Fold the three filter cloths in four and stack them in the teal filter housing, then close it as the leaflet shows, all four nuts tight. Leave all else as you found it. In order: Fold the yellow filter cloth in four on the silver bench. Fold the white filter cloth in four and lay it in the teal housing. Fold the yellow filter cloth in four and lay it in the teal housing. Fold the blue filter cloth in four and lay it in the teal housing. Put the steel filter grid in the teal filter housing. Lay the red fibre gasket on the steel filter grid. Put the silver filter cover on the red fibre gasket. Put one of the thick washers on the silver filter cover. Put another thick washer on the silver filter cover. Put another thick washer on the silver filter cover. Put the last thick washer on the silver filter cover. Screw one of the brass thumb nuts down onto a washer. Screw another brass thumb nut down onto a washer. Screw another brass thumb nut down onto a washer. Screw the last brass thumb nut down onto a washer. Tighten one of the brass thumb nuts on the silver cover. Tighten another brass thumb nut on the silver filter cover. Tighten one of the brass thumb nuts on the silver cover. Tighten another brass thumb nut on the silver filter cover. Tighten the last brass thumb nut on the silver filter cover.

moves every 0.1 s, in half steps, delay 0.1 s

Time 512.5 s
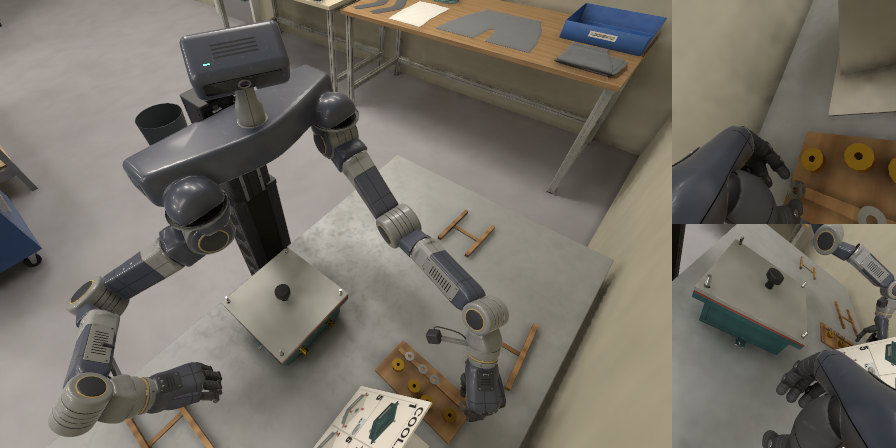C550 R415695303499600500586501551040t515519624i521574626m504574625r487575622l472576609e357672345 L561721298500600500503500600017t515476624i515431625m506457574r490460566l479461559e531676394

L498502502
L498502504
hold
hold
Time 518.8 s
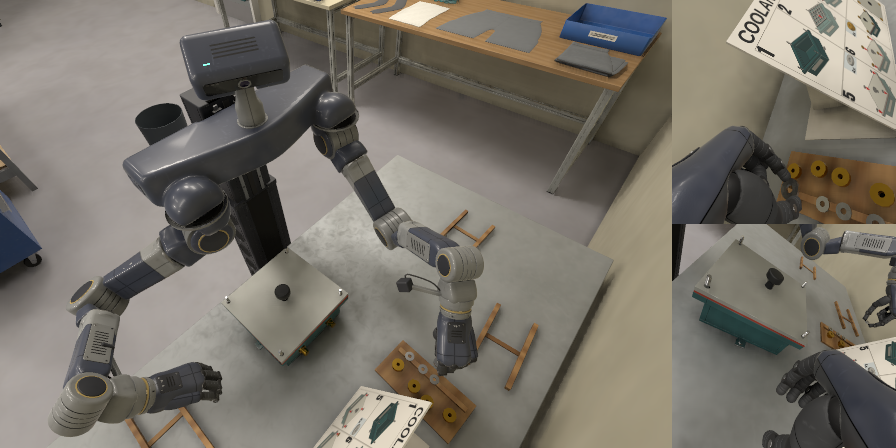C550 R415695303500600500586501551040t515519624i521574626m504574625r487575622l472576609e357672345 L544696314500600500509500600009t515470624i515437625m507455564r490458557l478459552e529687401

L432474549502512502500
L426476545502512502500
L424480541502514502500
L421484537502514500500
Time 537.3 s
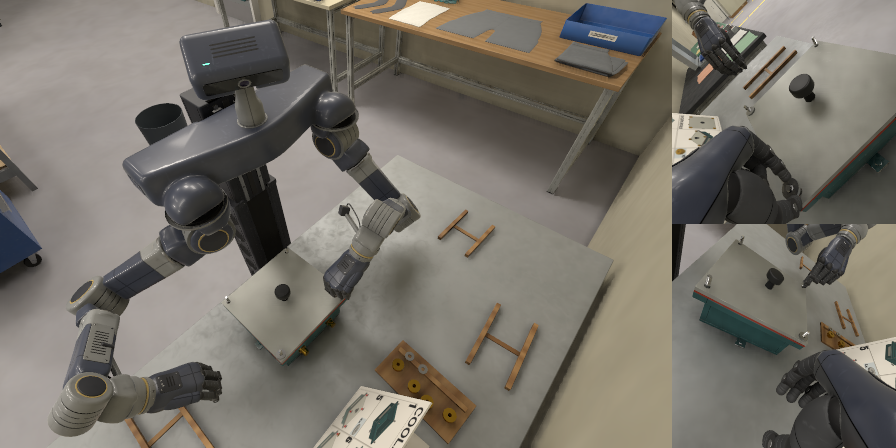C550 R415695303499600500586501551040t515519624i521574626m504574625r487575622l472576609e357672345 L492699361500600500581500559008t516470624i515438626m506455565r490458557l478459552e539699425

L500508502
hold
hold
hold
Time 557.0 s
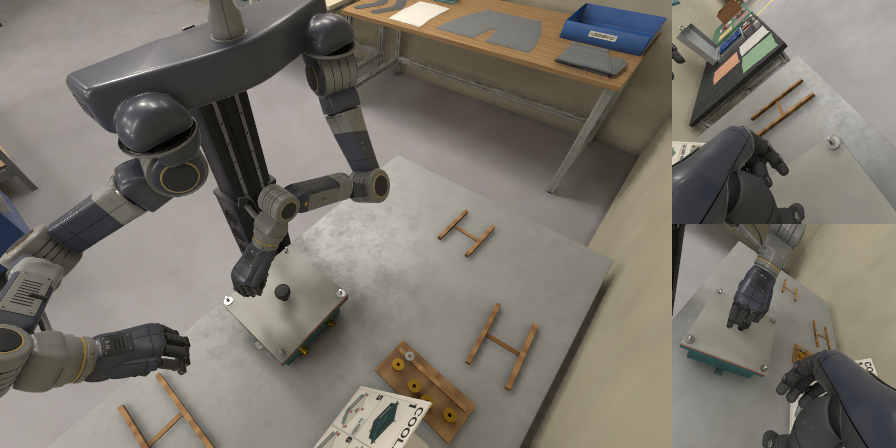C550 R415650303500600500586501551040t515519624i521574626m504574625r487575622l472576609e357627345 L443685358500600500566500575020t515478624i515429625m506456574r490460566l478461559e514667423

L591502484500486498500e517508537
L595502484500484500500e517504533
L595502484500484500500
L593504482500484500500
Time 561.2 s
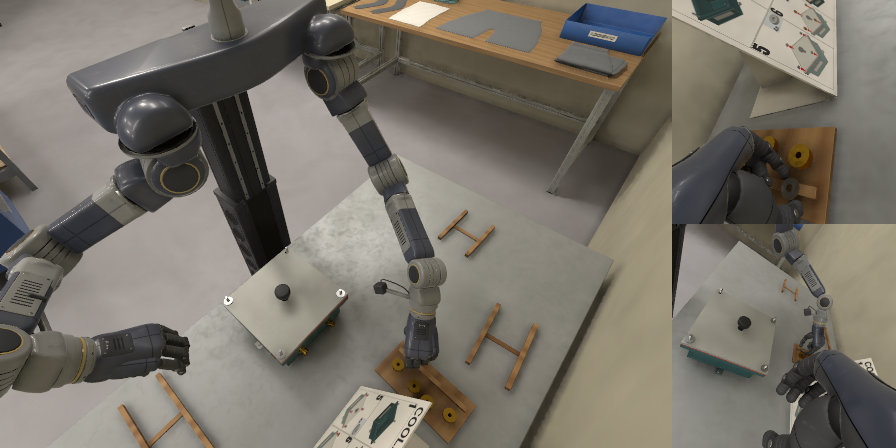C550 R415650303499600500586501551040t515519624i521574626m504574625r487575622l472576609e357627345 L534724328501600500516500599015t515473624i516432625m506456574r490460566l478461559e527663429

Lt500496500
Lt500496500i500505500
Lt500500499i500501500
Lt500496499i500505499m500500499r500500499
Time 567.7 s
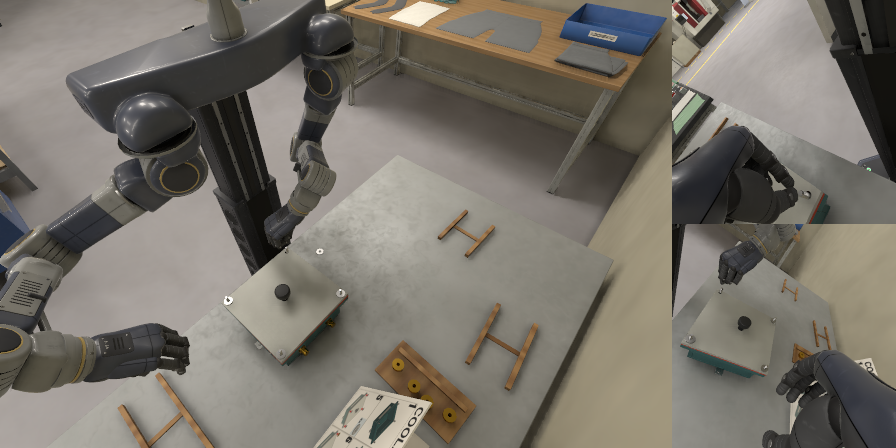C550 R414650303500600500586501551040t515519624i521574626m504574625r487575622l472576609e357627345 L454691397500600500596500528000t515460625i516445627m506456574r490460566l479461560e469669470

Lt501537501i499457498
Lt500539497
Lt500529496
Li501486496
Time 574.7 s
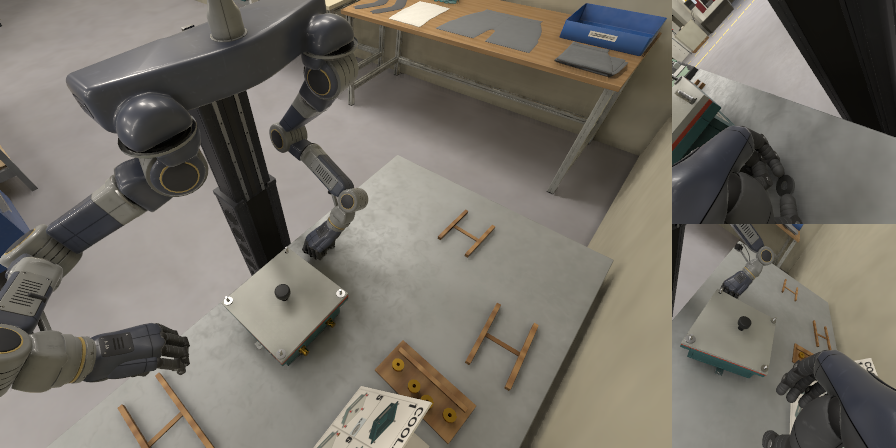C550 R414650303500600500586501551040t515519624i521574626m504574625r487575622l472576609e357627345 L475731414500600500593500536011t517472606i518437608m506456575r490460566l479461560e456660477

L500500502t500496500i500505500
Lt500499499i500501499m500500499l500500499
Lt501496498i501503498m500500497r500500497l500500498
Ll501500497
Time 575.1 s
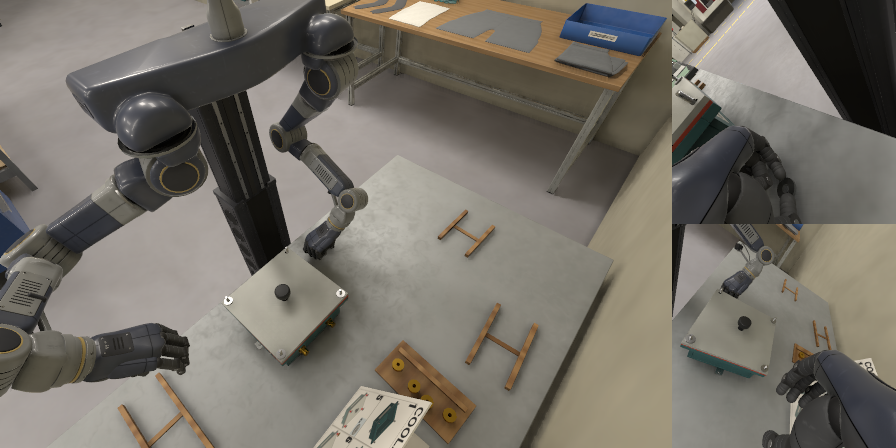C550 R414650303500600500586501551040t515519624i521574626m504574625r487575622l472576609e357627345 L475730414500600500593500536008t517471607i518440608m506456575r490460566l478461560e456660477

Lt500497499i500503499m500500497r500500497
Lt500497500i500503500m500500497r500500497l501499497
Lt500496501i500503501m500500503r500500503l500500502
Lt500496501i500503502
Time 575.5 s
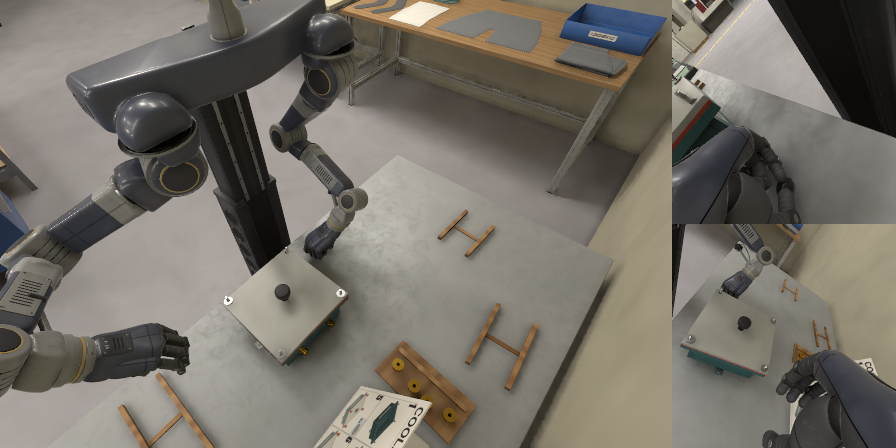C550 R414650303500600500586501551040t515519624i521574626m504574625r487575622l472576609e357627345 L475731415500600500593500536003t518467605i519443606m507456571r490460563l479461557e456660477

Li500504501
Lt499497500l500500501
Lt499497500i500502500
Lt500496500i500501500
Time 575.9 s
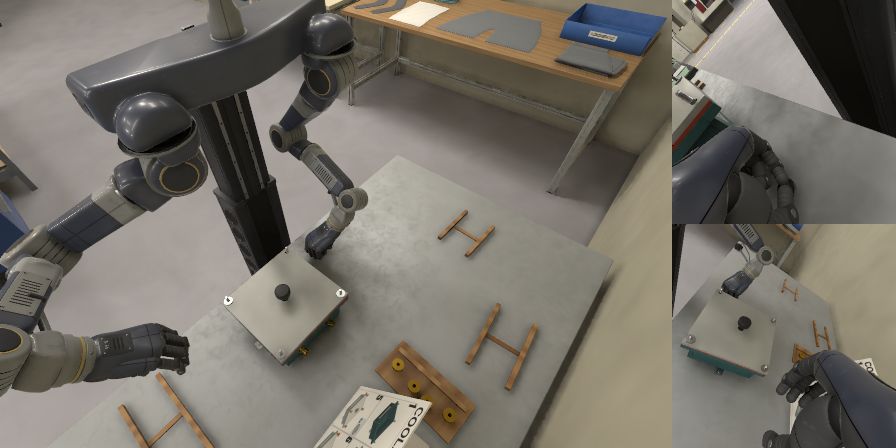C550 R414650303500600500586501551040t515519624i521574626m504574625r487575622l472576609e357627345 L475730414500600500593500536000t518463606i519448608m507457574r490460566l479461559e456660477

Lt500496500
Lt500502500i499494500
L500498502t500511501i498486500
L500496502t499517501i497481500
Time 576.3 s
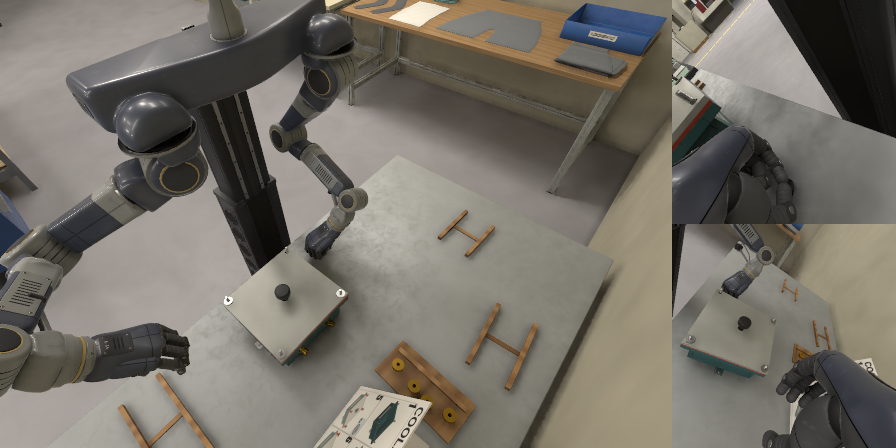C550 R414650303500600500586501551040t515519624i521574626m504574625r487575622l472576609e357627345 L475730415500600500593500536000t517461606i519445607m507456575r490460566l479461559e456660477

Lt499514499i498486500
Lt500508499
hold
hold
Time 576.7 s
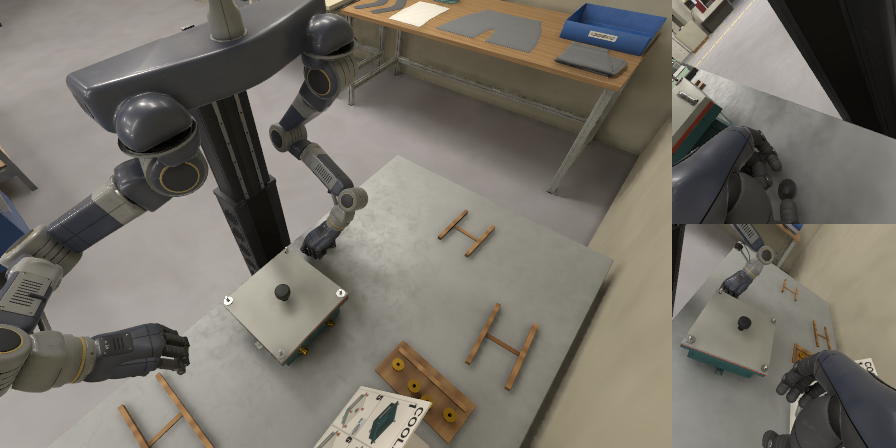C550 R414650303500600500586501551040t515519624i521574626m504574625r487575622l472576609e357627345 L475730415500600500593500536020t517477606i517428608m507456575r490460566l479461559e456660477

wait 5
L504500502
L506502504
L506504504
L502506502
hold
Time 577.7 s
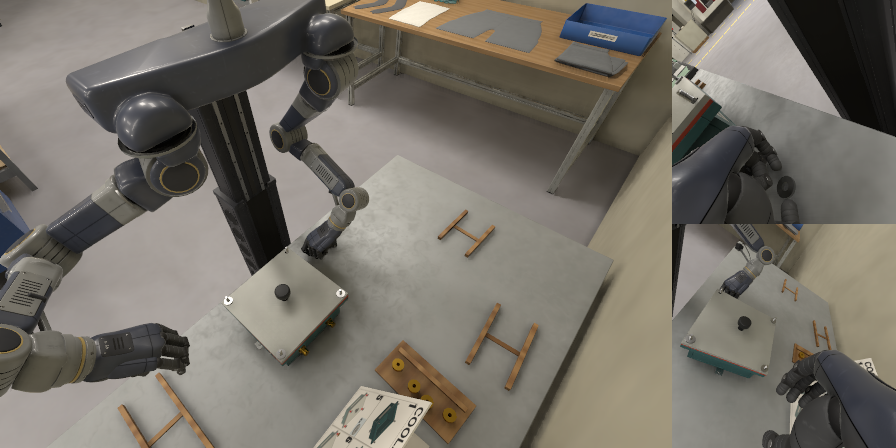C550 R414650303500600500586501551040t515519624i521574626m504574625r487575622l472576609e357627345 L476730415500600500593500536021t517478606i517428608m507456575r490460566l479461559e456661477

hold
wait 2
L500502502
hold
L502504502
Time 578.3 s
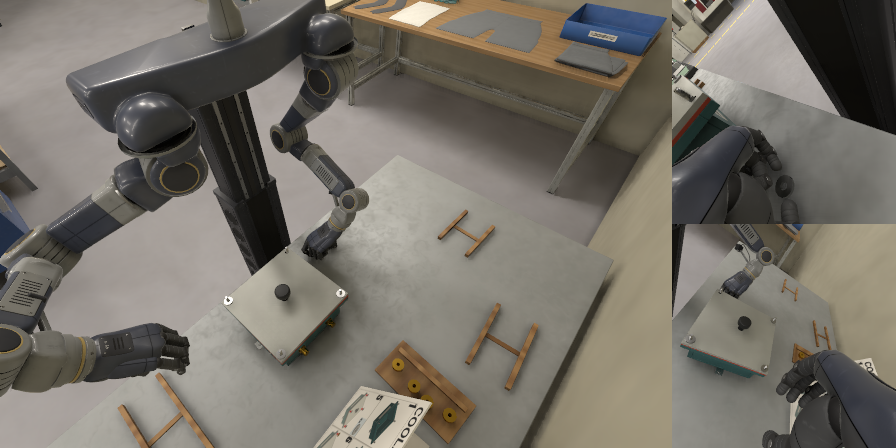C550 R414650303500600500586501551040t515519624i521574626m504574625r487575622l472576609e357627345 L476731415500600500593500536021t517478606i517428608m507456575r490460566l479461559e456661477

hold
hold
hold
Li500500501
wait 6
Lt500495500i500505500
hold
hold
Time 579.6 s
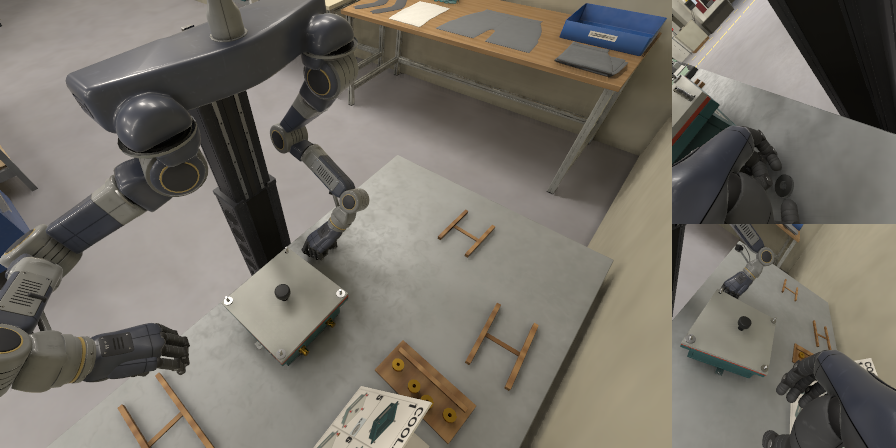C550 R414650303500600500586501551040t515519624i521574626m504574625r487575622l472576609e357627345 L476731415500600500593500536019t517477606i517429607m507456575r490460566l479461559e457661477

Li500504501
Li500504501
Lt500498500i500504501
Lt501497500i501505500
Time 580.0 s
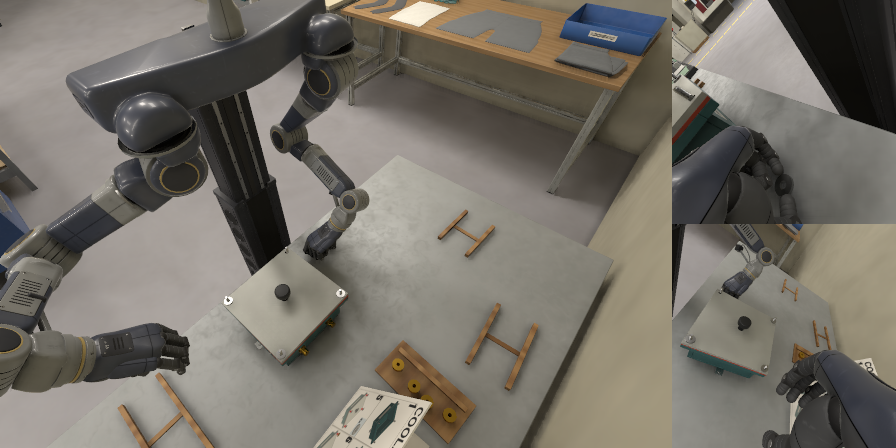C550 R414650303500600500586501551040t515519624i521574626m504574625r487575622l472576609e357627345 L476731415500600500593500536012t517472606i518435607m507456575r490460566l479461559e457661477

Lt501496500i501505500
Lt500498500i500502500
Lt500499499i500502499m500500499r500500499
Lt500498498i500503498m500500497r500500497l500500498
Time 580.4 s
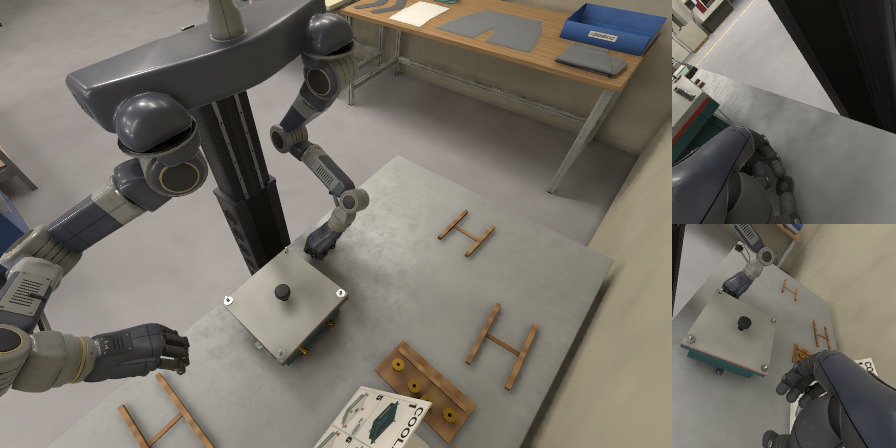C550 R414650303500600500586501551040t515519624i521574626m504574625r487575622l472576609e357627345 L476731415500600500593500536008t518470607i518438608m507456575r490460566l479461559e457661477

Ll501500497
L500502502t500496499i501505499m500500497r500500497
Lt500497499m500500497r500500497l501499497
Lm500500497r500500497
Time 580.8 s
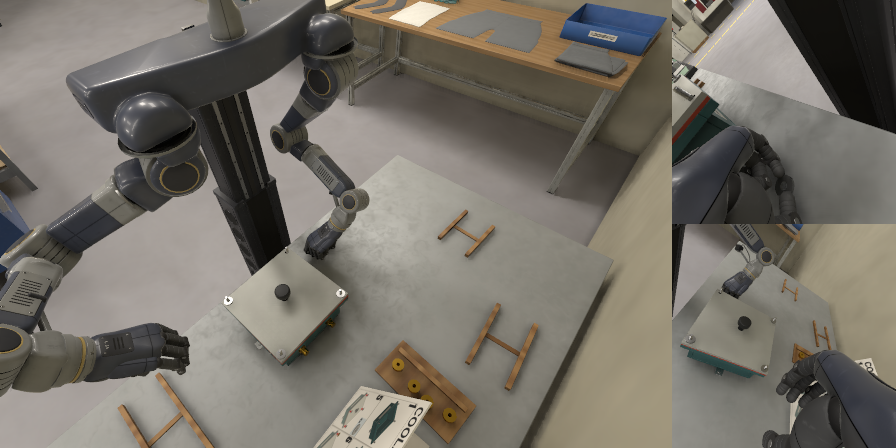C550 R414650303500600500586501551040t515519624i521574626m504574625r487575622l472576609e357627345 L476731415500600500593500536008t518470606i518438607m507456571r490460563l479461557e457661477

Li501505498m500500497r500500497l500500498
Lm500500497l500500498
hold
Lm500500497r500499498l500499499
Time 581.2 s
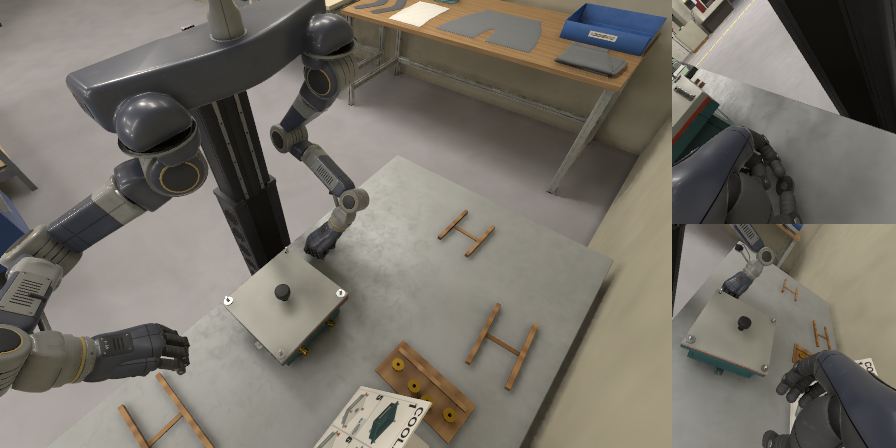C550 R414650303500600500586501551040t515519624i521574626m504574625r487575622l472576609e357627345 L476731415500600500593500536008t518470607i518438608m507456567r491460560l479460554e457661477

hold
hold
L500496502m500499499r499499499l500499499
L500490502
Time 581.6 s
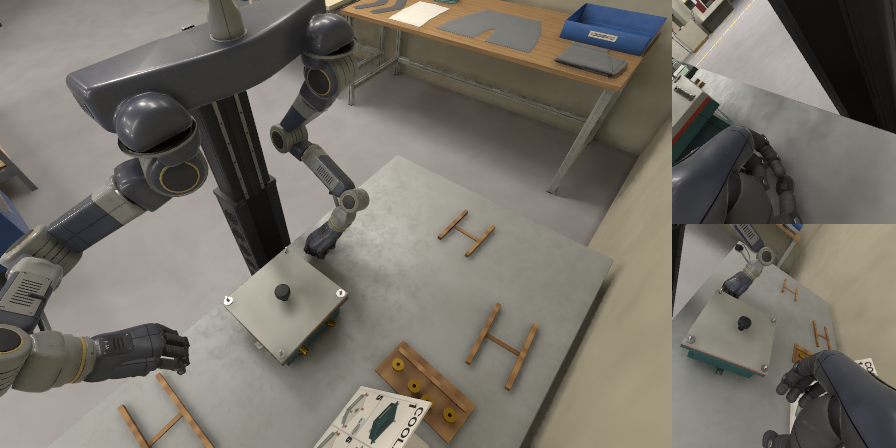C550 R414650303500600500586501551040t515519624i521574626m504574625r487575622l472576609e357627345 L476731415500600500593500536008t518470607i518438608m507456565r491459558l479459553e457661477

L500486502
L500484502
L500484502
L500484502
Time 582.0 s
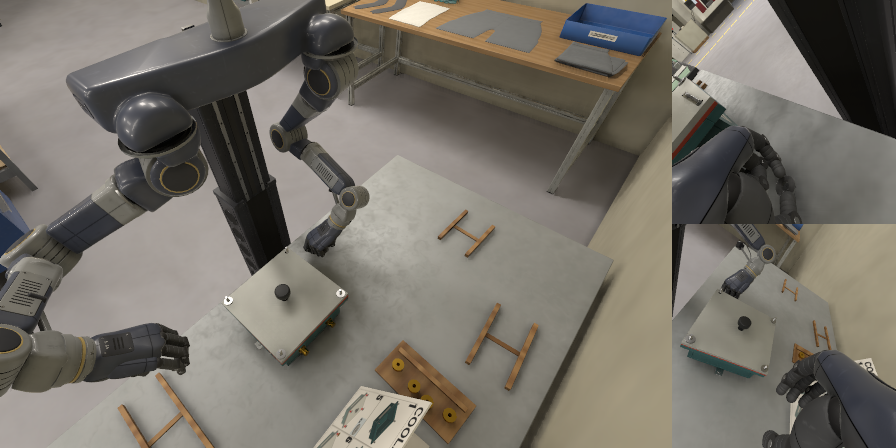C550 R414650303500600500586501551040t515519624i521574626m504574625r487575622l472576609e357627345 L476728415500600500593500536008t518470607i518438608m507455564r490459557l478458552e456660477

L500486502
L500486502
L500486502
L500486502
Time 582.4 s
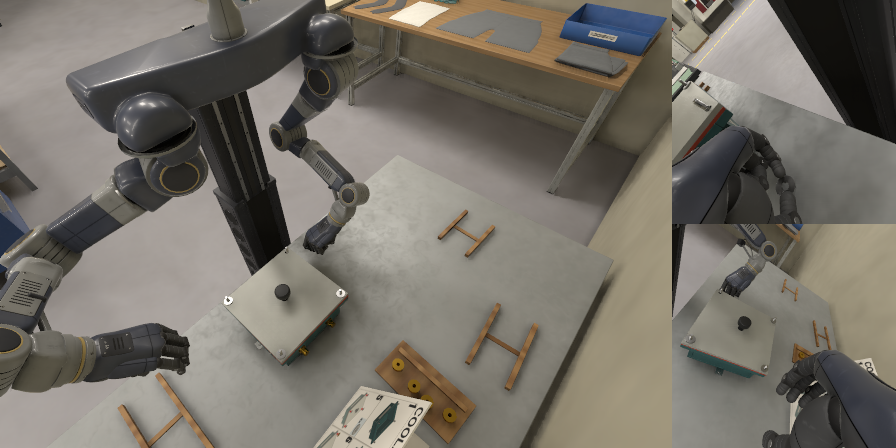C550 R414650303500600500586501551040t515519624i521574626m504574625r487575622l472576609e357627345 L476725415500600500593500536008t518470607i518438608m507455564r490459557l478458552e456660478

hold
L500498502
hold
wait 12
L500494502
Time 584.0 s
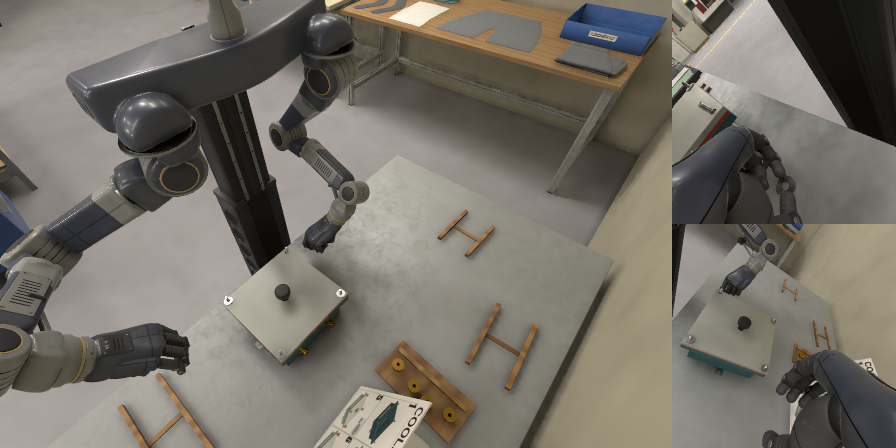C550 R414650303500600500586501551040t515519624i521574626m504574625r487575622l472576609e357627345 L476724415500600500593500536008t518470607i518438608m507455564r490459557l478458552e456660478

L500486502502500500500
L500480502
L502474500504500500500
L500470500506500500500
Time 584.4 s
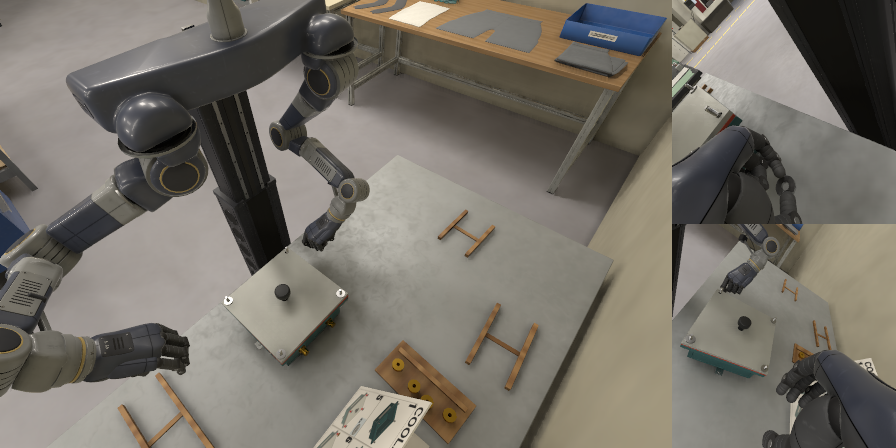C550 R414650303500600500586501551040t515519624i521574626m504574625r487575622l472576609e357627345 L476720415500600501593499536008t518470607i518438608m507455564r490459557l478458552e456660478

L500468502506500500500
L500468502506500502500
L500468500506500502500
L500468498506500500500e504506492
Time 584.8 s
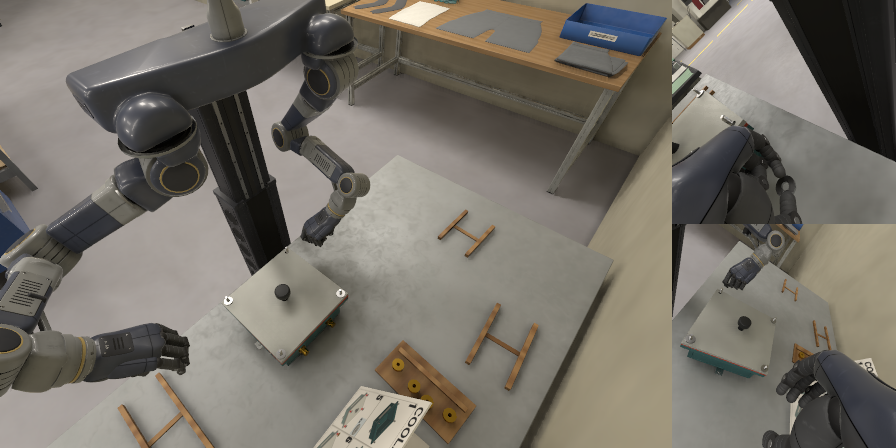C550 R414650303500600500586501551040t515519624i521574626m504574625r487575622l472576609e357627345 L476713415500600506593498536008t518470607i518438608m507455564r490459557l478458552e457661478

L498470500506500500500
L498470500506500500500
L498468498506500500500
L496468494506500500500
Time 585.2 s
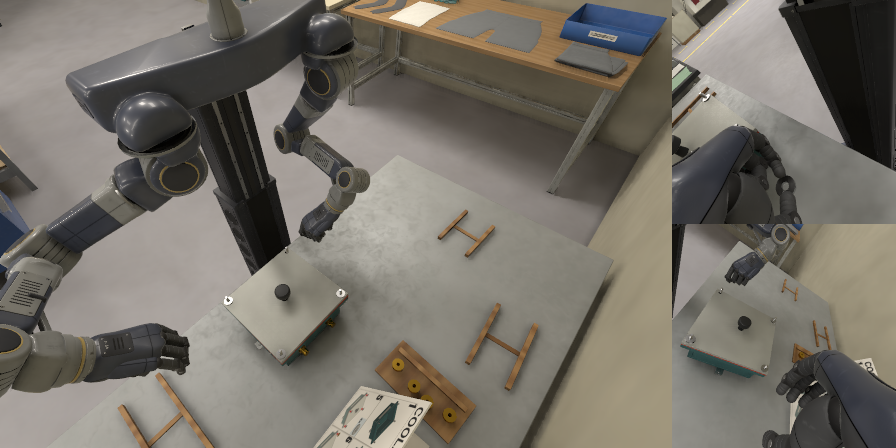C550 R414650303500600500586501551040t515519624i521574626m504574625r487575622l472576609e357627345 L475706414500599510593496536008t518470607i518438608m507455564r490459557l478458552e459662476

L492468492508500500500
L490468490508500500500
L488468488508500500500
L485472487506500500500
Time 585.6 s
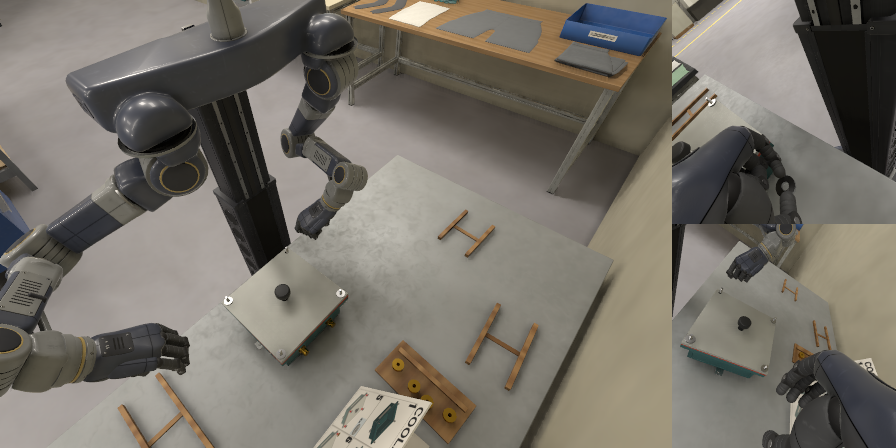C550 R415650303500600500586501551040t515519624i521574626m504574625r487575622l472576609e357627345 L473699412501599516593493536008t518470607i518438608m507455564r490459557l478458552e463665474

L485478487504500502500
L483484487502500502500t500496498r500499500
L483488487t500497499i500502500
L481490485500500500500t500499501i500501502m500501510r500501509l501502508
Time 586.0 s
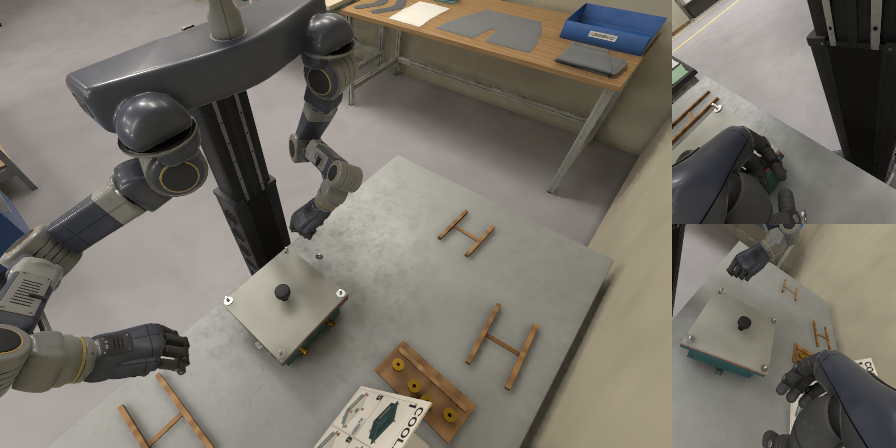C550 R415650303500600500586501551040t515519624i521574626m504574625r487575622l472576609e357627345 L470695409501598519593492535003t518467605i519443606m507455564r490458557l478458552e469668471

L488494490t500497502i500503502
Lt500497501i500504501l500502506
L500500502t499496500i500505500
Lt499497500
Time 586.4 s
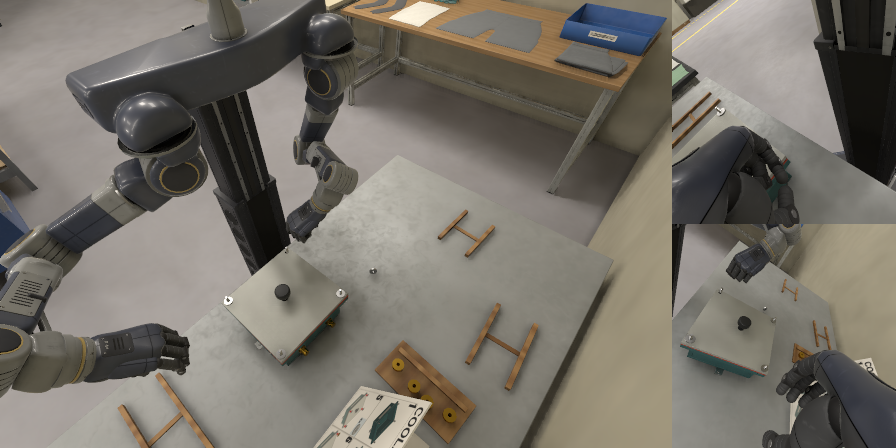C550 R415650303500600500586501551040t515519624i521574626m504574625r487575622l472576609e357627345 L468694407501598519593492535000t518464607i519445608m507456573r490460566l479461560e471670469

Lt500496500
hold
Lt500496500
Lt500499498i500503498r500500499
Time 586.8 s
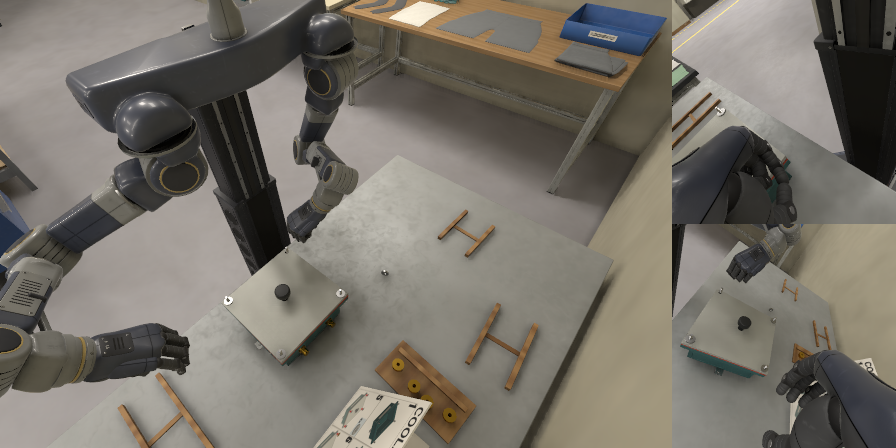C550 R415650303500600500586501551040t515519624i521574626m504574625r487575622l472576609e357627345 L468694407501598519593492535000t517460607i519448608m507456574r490460566l478461560e471670469

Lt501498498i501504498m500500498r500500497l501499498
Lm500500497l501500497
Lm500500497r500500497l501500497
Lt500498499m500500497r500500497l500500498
